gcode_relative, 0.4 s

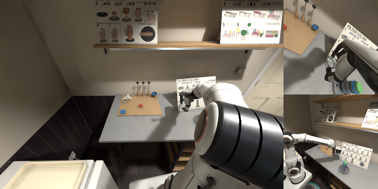R 535 -279 1036, 2 0 -100, 97 -26 2, 31, tips 22 30 160, 23 102 160, 9 64 89, -14 60 80, -31 59 73. Base. Camera 28 141 1553, 81 -14 -57, -17 -99 0

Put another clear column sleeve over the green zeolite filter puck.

G91 G1 X-40.0 Y-86.7 Z20.7 A0.0 B0.0 C0.0 S15.8
